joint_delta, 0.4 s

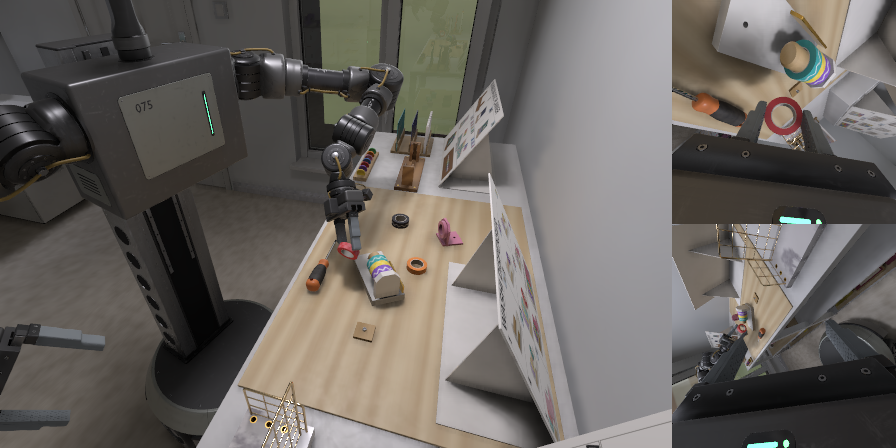R joints -34 70 48 126 -66 21 141, 378 -409 193, 42 65 -63, -17 -63 -76, 110. L joints 81 46 -103 130 -30 -38 33, 487 114 106, 50 -53 -68, 70 -22 68, 48. Torso joints 679. Base. Camera 825 -440 641, -45 67 -59, 84 55 -2

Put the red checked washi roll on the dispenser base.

R500500499500501499500500 L413611508496640529765495 B500500500
